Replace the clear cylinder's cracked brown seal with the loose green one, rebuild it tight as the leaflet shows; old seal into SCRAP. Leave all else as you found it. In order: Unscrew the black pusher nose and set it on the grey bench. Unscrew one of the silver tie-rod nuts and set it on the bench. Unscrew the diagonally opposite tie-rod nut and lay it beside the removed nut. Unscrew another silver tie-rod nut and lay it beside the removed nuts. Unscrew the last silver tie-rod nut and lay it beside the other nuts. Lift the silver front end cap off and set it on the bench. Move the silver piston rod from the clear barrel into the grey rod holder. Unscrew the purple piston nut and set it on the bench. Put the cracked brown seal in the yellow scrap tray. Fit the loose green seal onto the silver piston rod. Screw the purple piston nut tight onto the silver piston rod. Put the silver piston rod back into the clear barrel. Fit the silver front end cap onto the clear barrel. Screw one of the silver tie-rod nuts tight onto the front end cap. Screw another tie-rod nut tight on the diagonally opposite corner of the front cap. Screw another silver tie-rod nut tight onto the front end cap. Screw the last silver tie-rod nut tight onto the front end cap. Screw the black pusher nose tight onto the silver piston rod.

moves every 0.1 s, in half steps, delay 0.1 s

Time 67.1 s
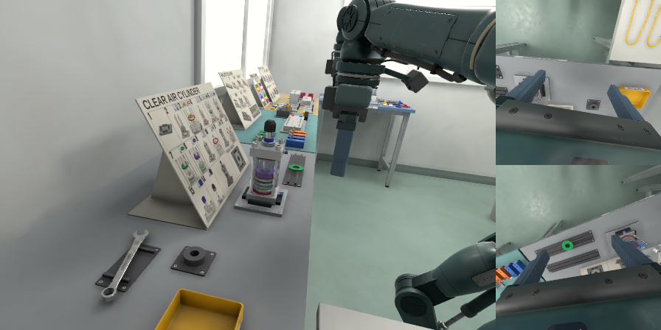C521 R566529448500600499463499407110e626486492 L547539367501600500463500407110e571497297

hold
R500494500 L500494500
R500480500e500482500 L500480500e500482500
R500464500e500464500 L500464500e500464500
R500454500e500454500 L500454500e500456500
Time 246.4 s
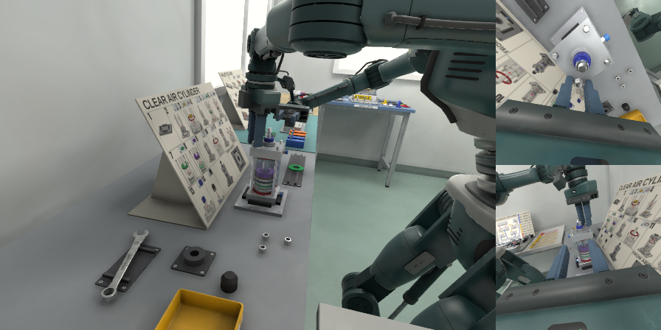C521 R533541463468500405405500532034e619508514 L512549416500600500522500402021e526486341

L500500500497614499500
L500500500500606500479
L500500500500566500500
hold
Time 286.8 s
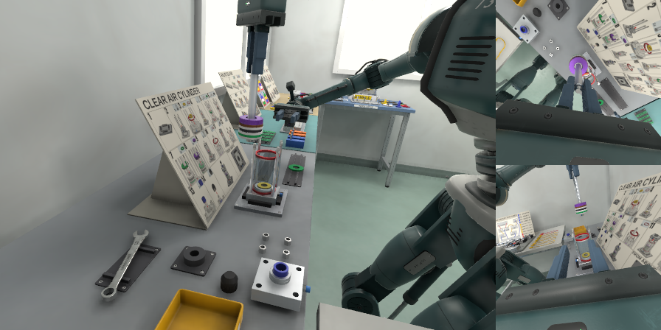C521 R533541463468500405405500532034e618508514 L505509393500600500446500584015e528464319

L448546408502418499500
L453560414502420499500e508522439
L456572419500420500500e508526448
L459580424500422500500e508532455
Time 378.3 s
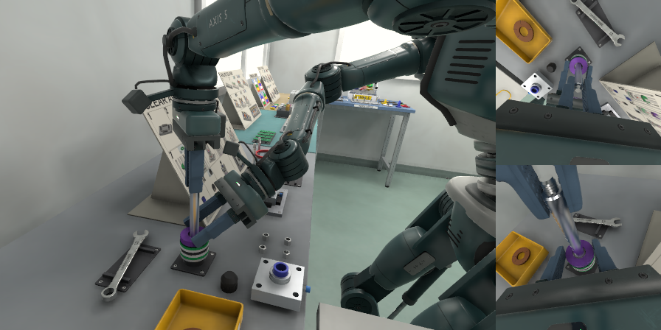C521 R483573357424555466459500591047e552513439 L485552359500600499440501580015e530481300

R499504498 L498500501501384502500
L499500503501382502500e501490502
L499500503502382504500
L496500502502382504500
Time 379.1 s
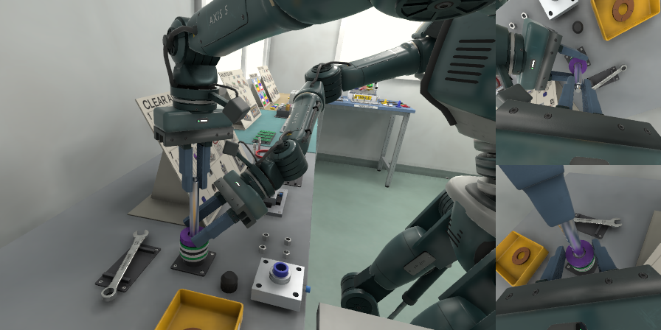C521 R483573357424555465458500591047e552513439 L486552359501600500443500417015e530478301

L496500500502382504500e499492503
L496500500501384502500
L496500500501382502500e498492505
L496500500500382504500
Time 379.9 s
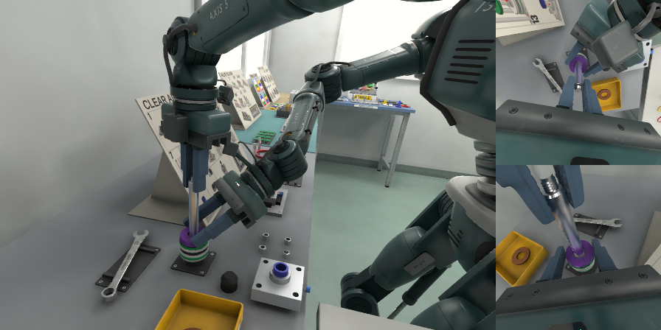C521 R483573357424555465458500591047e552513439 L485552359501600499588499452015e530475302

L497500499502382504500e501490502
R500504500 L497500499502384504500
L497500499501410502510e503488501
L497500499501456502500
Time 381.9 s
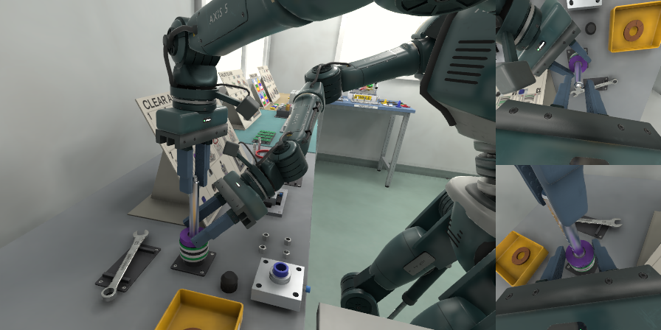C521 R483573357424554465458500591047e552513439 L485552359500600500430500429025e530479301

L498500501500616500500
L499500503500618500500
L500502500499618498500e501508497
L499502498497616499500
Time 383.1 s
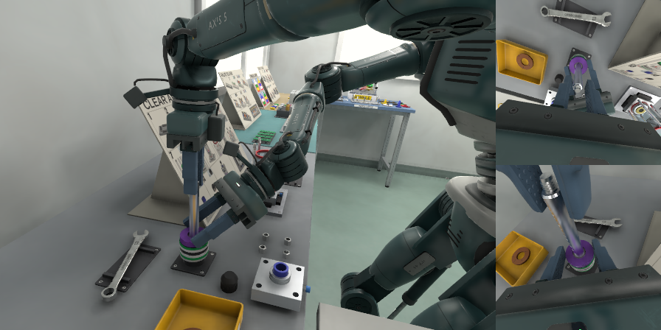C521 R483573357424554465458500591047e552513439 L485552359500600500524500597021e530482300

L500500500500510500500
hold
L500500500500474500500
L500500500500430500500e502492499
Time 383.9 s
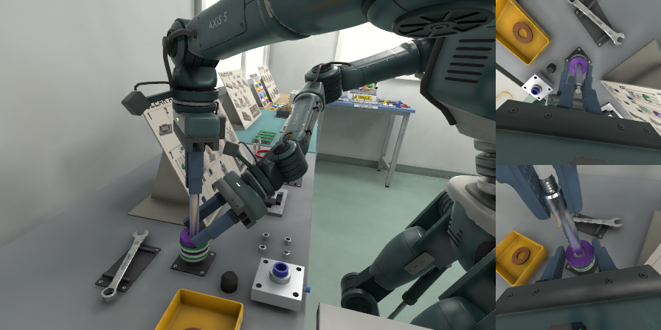C521 R483573357424554465458500591047e552513439 L485552359500600500444500583015e530481300

L498500501501388502500e502494499
L498500501501388502500
L498500501501388502500e499494503
R499504498 L496500502502388504500
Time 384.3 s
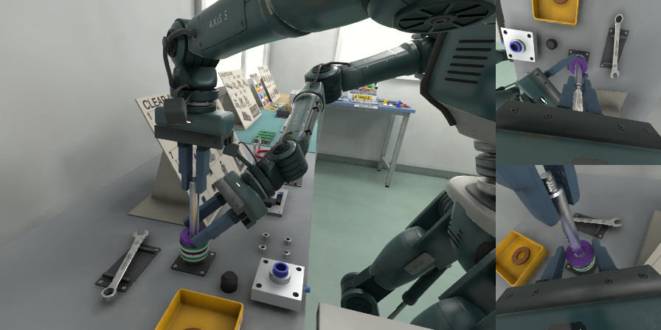C521 R483573357424554465458500591047e552513439 L485552358501600499401501512015e530480300

L496500502502388504500e499492503
L496500502502388504500
L496500502502388504500
L496500502502388504500e501488502
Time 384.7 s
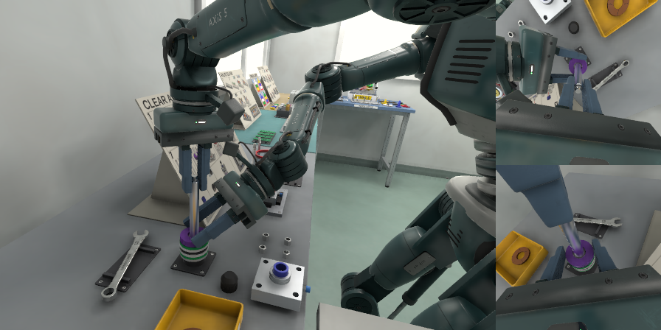C521 R483573357424554465458500591047e552513439 L486552359501600499426500433015e530479301

L496500500502388504500
L496500500502388504500
L496500500500388504500
L496500500499386503500e500488504
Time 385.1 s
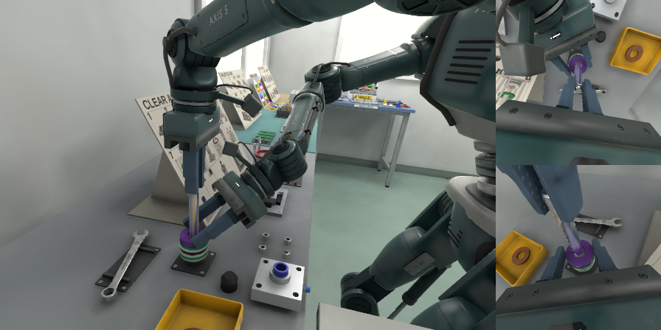C521 R483573357424555465458500591047e552513440 L485552359500600500501500400015e530478301

L497500499501386502500
L499500498501386502500
L500500500501412502500e501492502
L498500501500456500500
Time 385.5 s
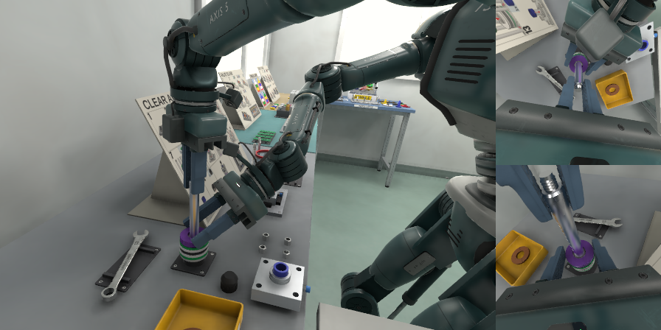C521 R483573357424554465458500591047e552513439 L485552359499600500571500430016e530476301

hold
hold
hold
R500500500500500500500
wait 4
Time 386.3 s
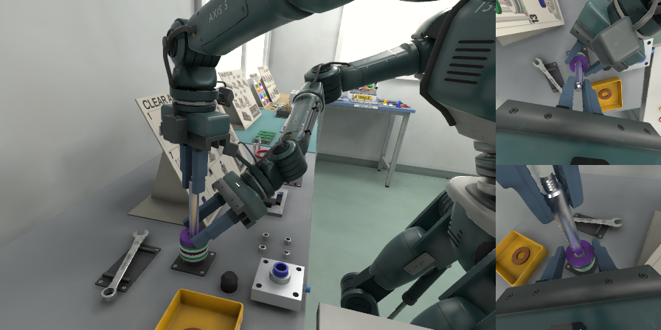C521 R483573357424554465458500591047e552513440 L485552359500600499575499433015e530476302

hold
hold
hold
R500500500500500500517
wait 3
R504500503
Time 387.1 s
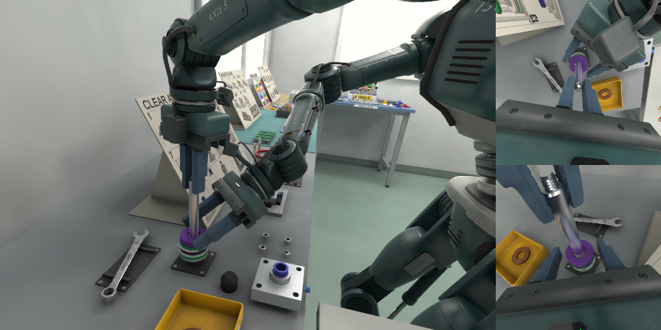C521 R483573357424555465458500591064e552513440 L485552359500600499575499433015e530476302

R525498512500502500500
R550494521499500498476
R570486524498496496500
R582476526495490496500
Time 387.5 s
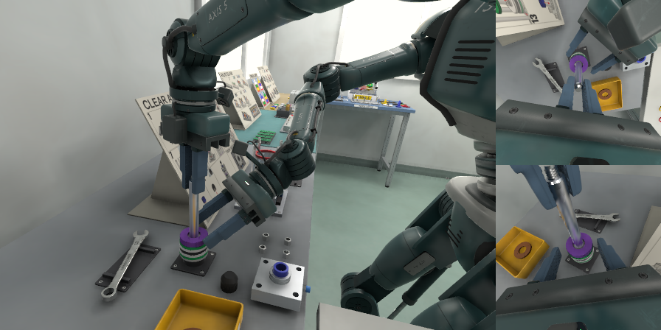C521 R491572360425555464458501591059e552513448 L485552359500600499575499433015e530476302

R596462526490482494500
R606454524486474491500
R607448526481470490500
R606446532475468491500 L500496500
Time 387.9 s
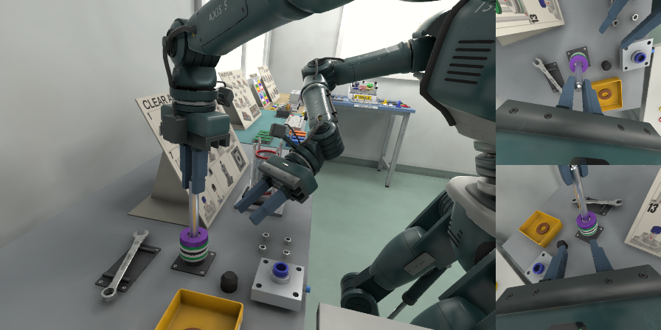C521 R512563365434555449445511583040e555508467 L485552359500600499575499433015e530476302

R602444542469466497500 L500486500
R596444555465466503500 L501472502501506502500
R581446570464466513500 L501456502500530500500
R566450580464468522500 L501444502500554500500
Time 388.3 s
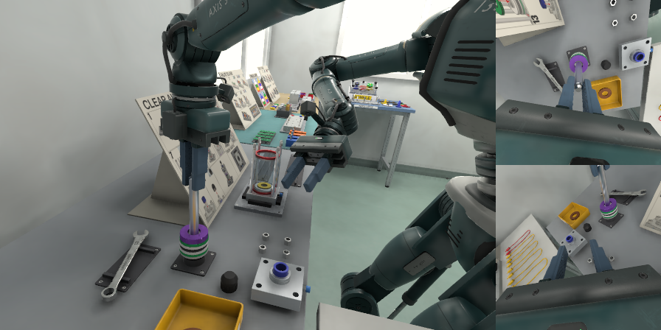C521 R534551376450540423427528562040e574511494 L485548359500600500571500430015e531474301

R548462581472474524500 L503444505500564500500
R532474576480480527500 L506448511500568500500e504480500
R522478579484482529500e634546534 L509452516500572500500e500480504
R517480598487484534500e626528523 L516450530500582500500e500482513
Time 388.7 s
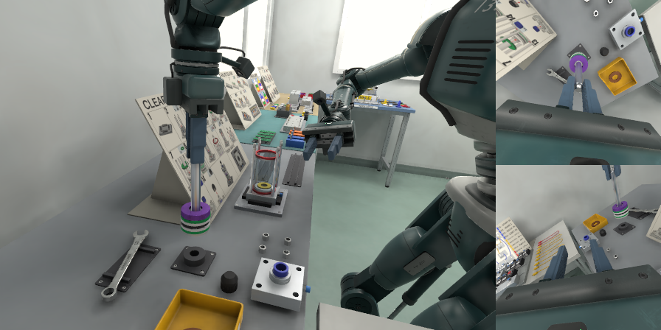C521 R543543393460515410412523542040e605520508 L486537360500600500529500404015e531470301

R509480613487484539500e609510516 L524448544499594498500e498484522
R499484621489488535500e579494512 L529448550499600498500e495482525
R490490621493492529500 L529448553500602500500e496482527
R483498620497494520500 L528448551500602500500e496484530
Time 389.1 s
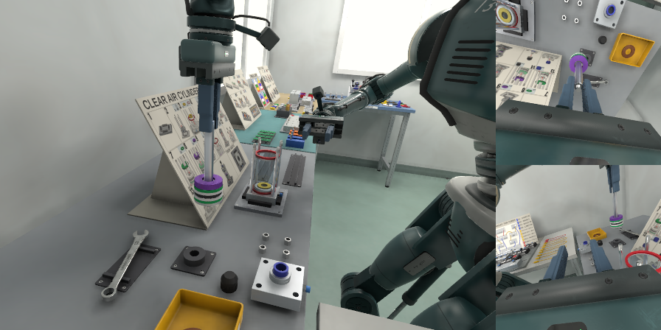C521 R544539418468499405405502532040e623519511 L491526370500600500458500409015e531466306

R474502621498496513500 L529450553498602501500e495486532
R469504619500498504500 L529452555500602500500e495484537
R467508616502500499500 L531458554500600500500e496486539
R469510610502504492500 L532462555500600500500e495490541
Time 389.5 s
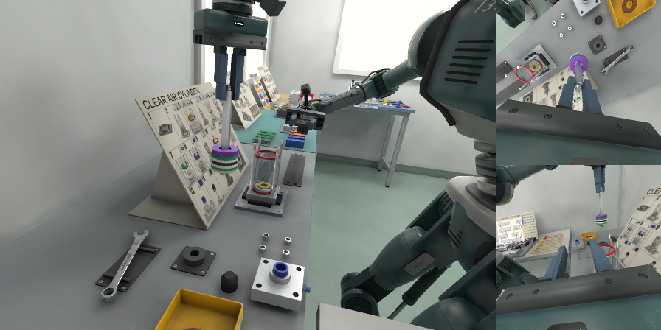C521 R539539444470497405405495530040e623515513 L498515381500600500406500465015e530463314

R473510597501504490500 L531468558498600501500e494494544
R480506568502502492500 L532474560498600501500e494496549
R487504539502502495500 L535482561500600500500e496498548
R493502517 L535486561499600498500e498500551
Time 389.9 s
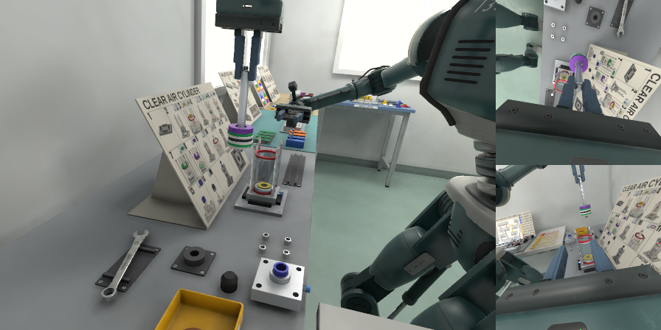C521 R534541462468500405405500532040e621514513 L507509396500600500413500549015e529462324

L535490565498602501500e498504556
L536496567498602501500e500506559
R500502500 L539498568500602500500e503506560
L538498566500600500500e506506561
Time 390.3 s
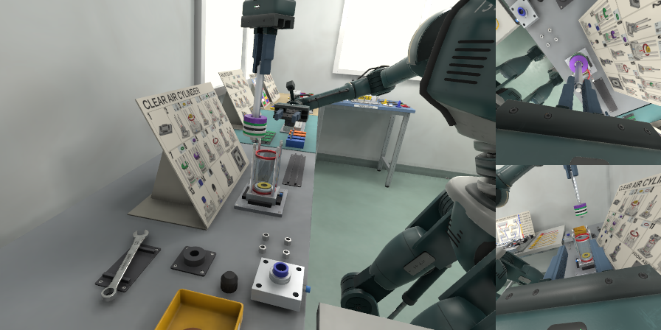C521 R533541463468500405405500532040e621514513 L514508409500600500463500593015e529463337

L536502562500594500500e506508558
L526522543500566500500e501516540
L512542523500534500500e496524518
L504552507500514500500e494526506
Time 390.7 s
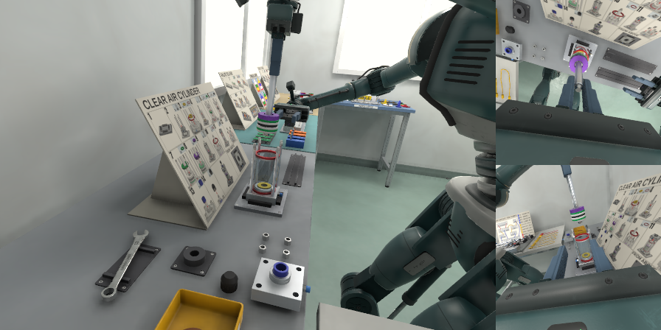C521 R533541463468500405405500532040e621514513 L520511420500600500521500598015e529467346

L503550501e494524501
L499538498e495516496
L499522498
L500508500500500500500
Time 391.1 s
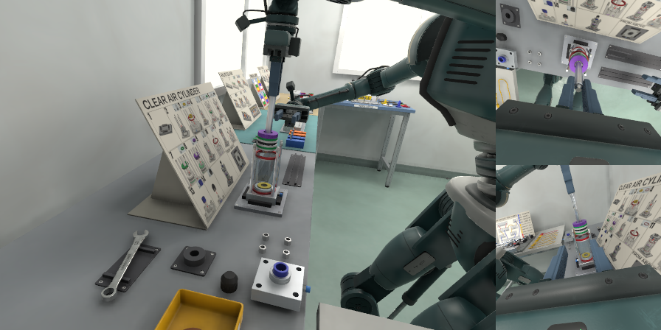C521 R533541463468500405405500532040e621514513 L520522421500600500525500597015e528471345

hold
hold
hold
L502498499
L504500500
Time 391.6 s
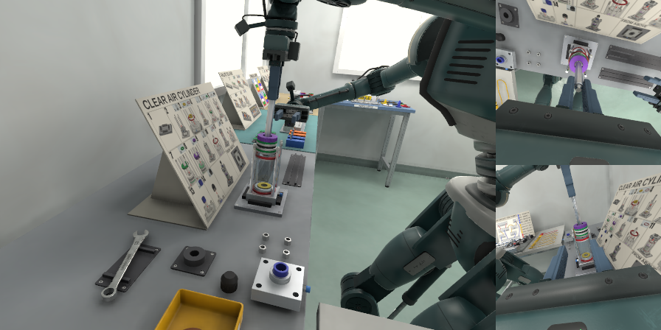C521 R533541463468500405405500532040e621514513 L521522421500600500525500597015e528471345

L506500499
hold
L504502498
L502506499
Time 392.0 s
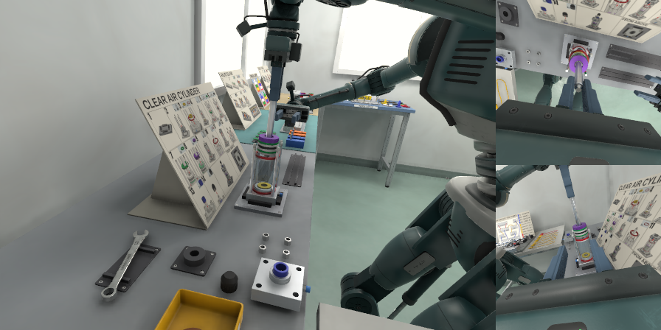C521 R533541463468500405405500532040e621514513 L522523420500600500525500597015e528472345

L500508500
L500508500
L500508500
L500508500
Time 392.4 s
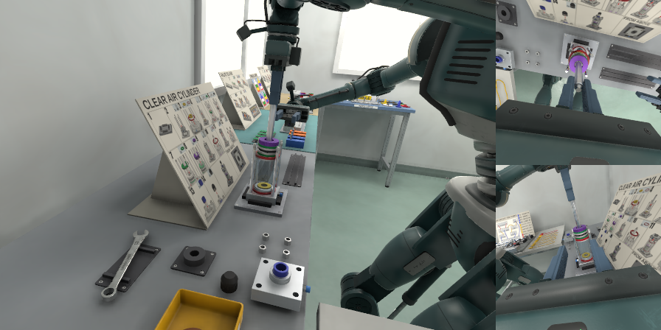C521 R533541463468500405405500532040e621514513 L522525420500600500525500597015e528473345

L500508500
L500508500
L502506499
hold
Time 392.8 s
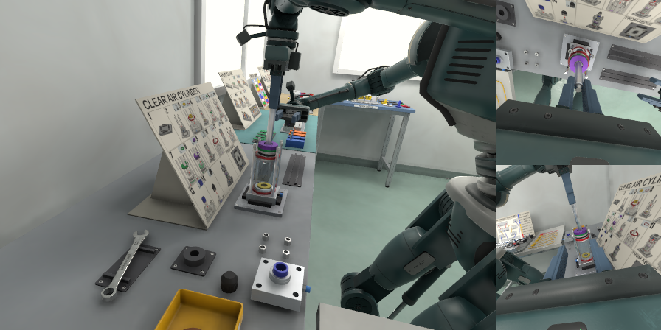C521 R533541463468500405405500532040e621514513 L522528420500600500525500597015e527474345

L500498500
hold
hold
L500508500
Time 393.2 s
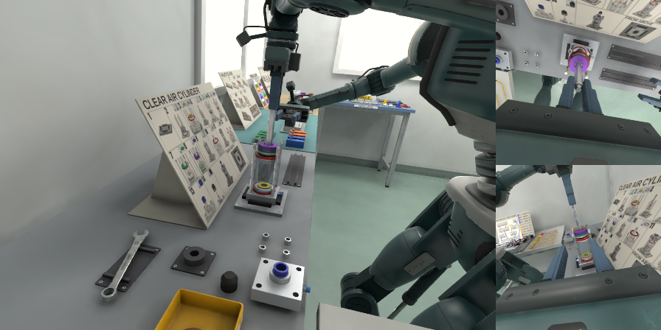C521 R533541463468500405405500532040e621514513 L522528420500600500525500597015e527474345

L500524500
L500536500
L500540500
L502542499
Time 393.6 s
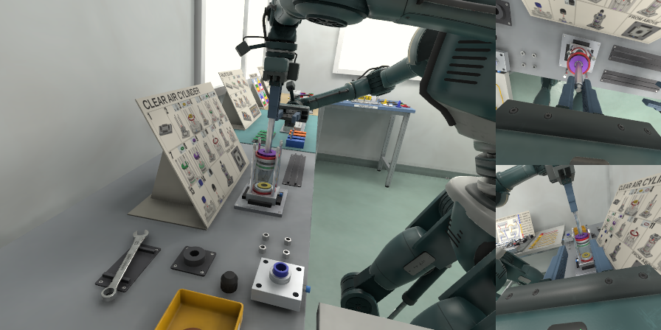C521 R533541463468500405405500532040e621514513 L522535421500600500525500597015e527478345

L500540500
L500536500e499514503
L500528500e500506504
L502520499
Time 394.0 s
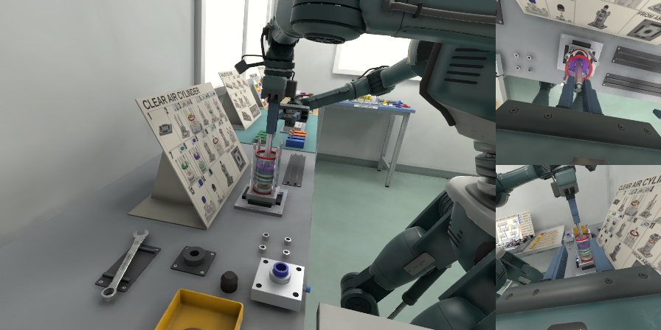C521 R533541463468500405405500532040e621514513 L522544421500600500525500597015e526482345

L502514499
L500508500
hold
hold
L500498500
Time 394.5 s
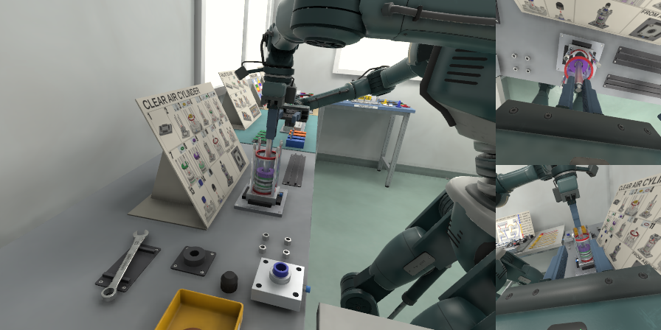C521 R533541463468500405405500532040e621514513 L522545421500600500525500597015e526483345

hold
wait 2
L500500500500500500511
hold
hold
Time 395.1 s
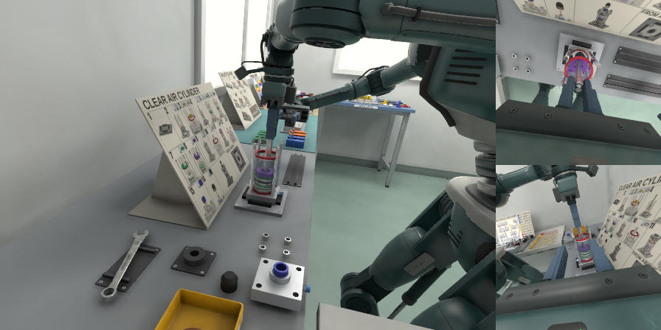C521 R533541463468500405405500532040e621514513 L522545421500600500525500597025e526483345

hold
L500498500
L500478500
L500458496500500500540
L500460459498500501540
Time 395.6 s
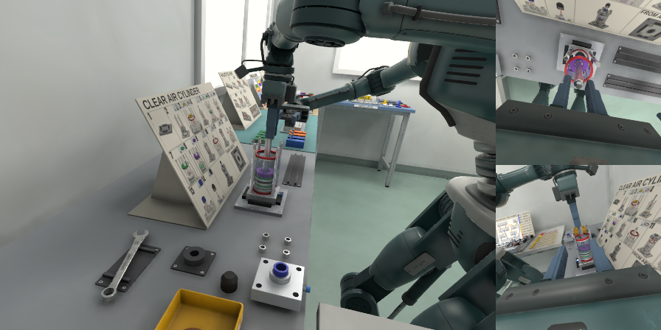C521 R533541463468500405405500532040e621514513 L522542421500600500525500597026e526481345

L500476416497500499540
L500490391499500498540e492490393
L502500381500500500540e501492379
L502510378500500500539e510502379
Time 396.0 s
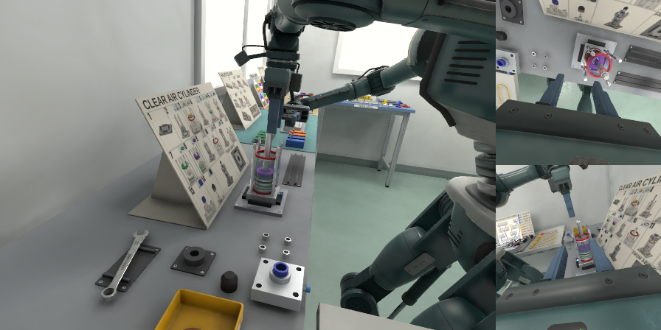C521 R533541463468500405405500532040e621514513 L521537398499600500525500597064e525478323

L503518380499500498500e519508380
L502534381e528514387
L502546385
L504560393
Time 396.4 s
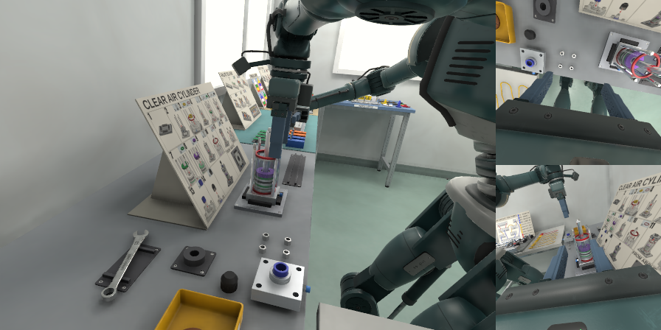C521 R533541463468500405405500532040e621514513 L522544372500600500525500597094e531481297

L505570400
L504576402
L502576408
L503574421
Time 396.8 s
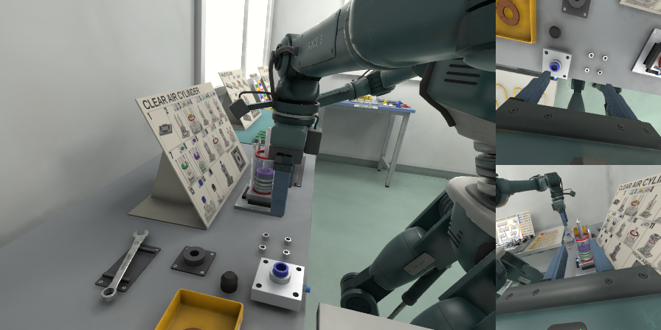C521 R533541463468500405405500532040e621514513 L522558353500600500525500597094e542489280

L503570439
L502556465e515510485
L500540487e502506499
L499520498
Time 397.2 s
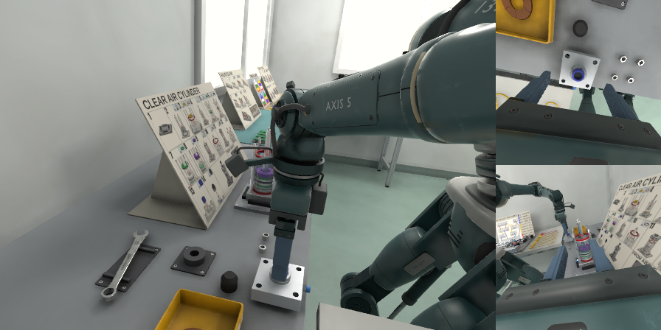C521 R533541463468500405405500532040e621514513 L522573342500600500525500597094e546493275

hold
hold
hold
L498514501
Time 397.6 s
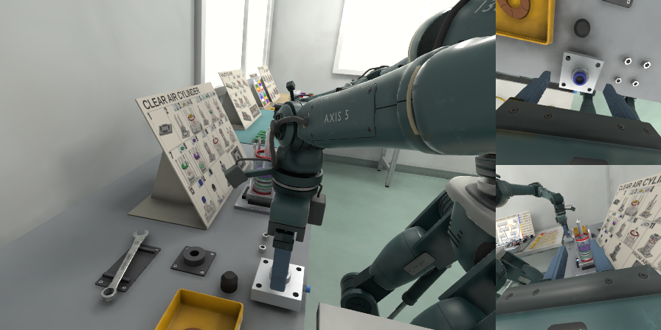C521 R533541463468500405405500532040e621514513 L523574342500600500525500597094e546493275

L499532503
L499542503
L499542503
L500534500
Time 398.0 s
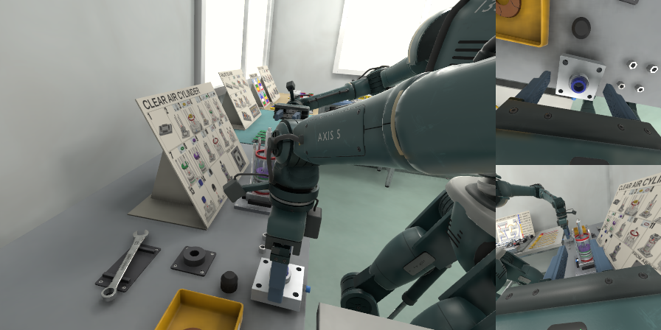C521 R533541463468500405405500532040e621514513 L522582343500600500524500597094e544497277

L500522500
L500512500
hold
hold
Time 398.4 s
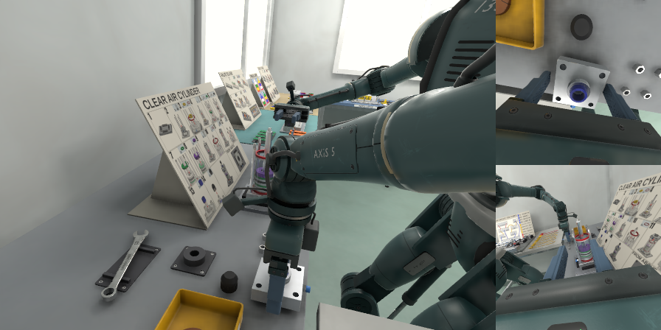C521 R533541463468500405405500532040e621514513 L522585343500600500524500597094e544498278

L500500500500500500460
L500500500500500500460
L500500500500500500460
L500498500500500500460
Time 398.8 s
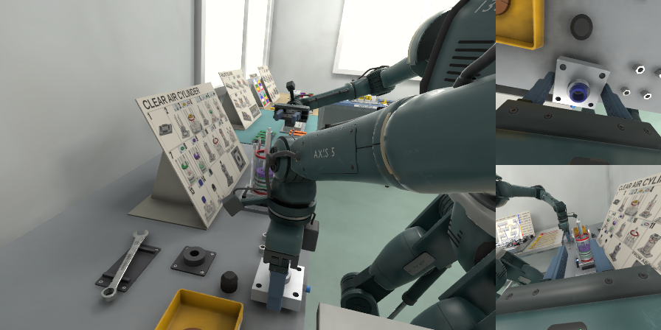C521 R533541463468500405405500532040e621514513 L522585343500600500524500597075e544498278

L500498500500500500490
L500500500500500500490
L500500500500500500490
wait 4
L500488500
L500472500
L499446503
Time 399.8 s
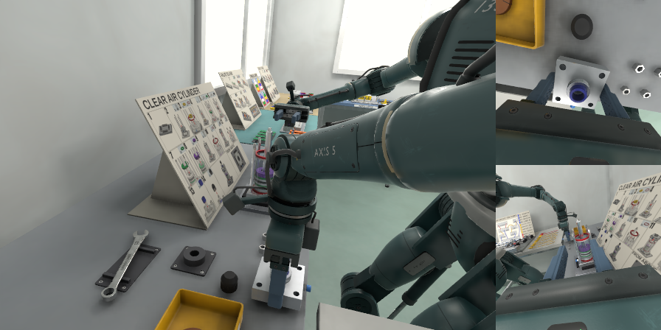C521 R533541463468500405405500532040e621514513 L522581343500600500524500597075e545497277

L499424507
L497408524
L498404542e479462520
L497404558e467460536
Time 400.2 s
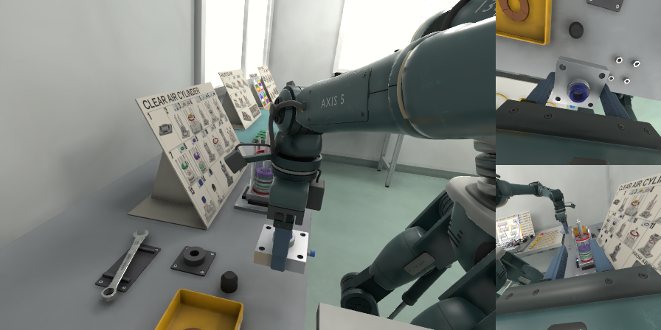C521 R533541463468500405405500532040e621514513 L522564348500600500525500597075e543490278

Re500502500 L498410564e465464544
L498414567e464466551
L497416570502500499500e466464555
L497422579e464464565
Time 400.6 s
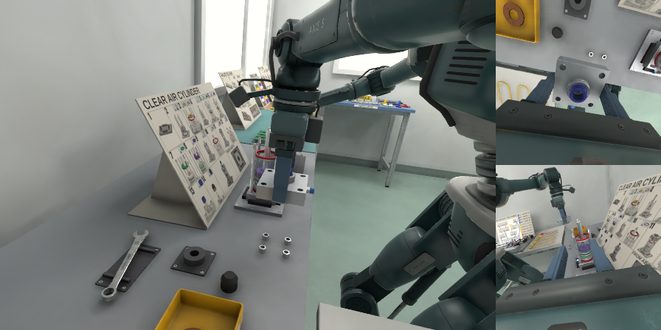C521 R533541463468500405405500532040e621514513 L522543364500600500525500597075e536482288

L497430583e466464575
L496444586e469470581
L496458586e474476582
L496470589e478482585
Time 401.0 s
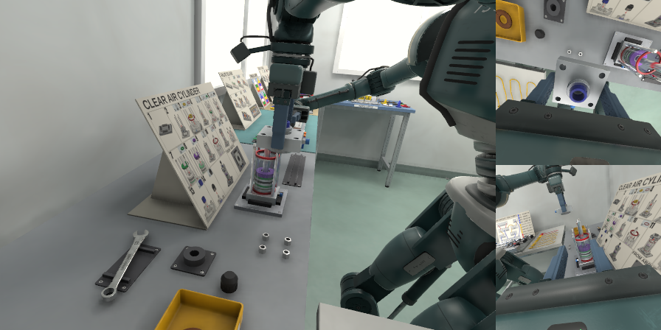C521 R533541463468500405405500532040e621514513 L521532381501600500525500597075e529475306

L497478590e482488589
L498488592e488492586
L498494592e492498591
L498496592e498500592
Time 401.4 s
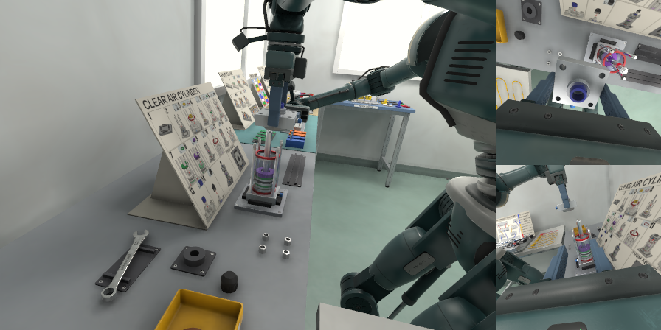C521 R533541463468500405405500532040e621514513 L521530402501600500525500597075e526474326

L497498590e505498588
L497502579
L497506565
L498512538
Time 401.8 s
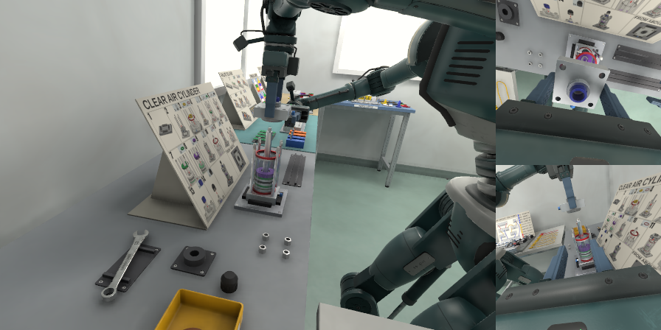C521 R533541463468500405405500532040e621514513 L521530419501600500525500597075e527475344

L498518513
L497514499
L499504498
hold
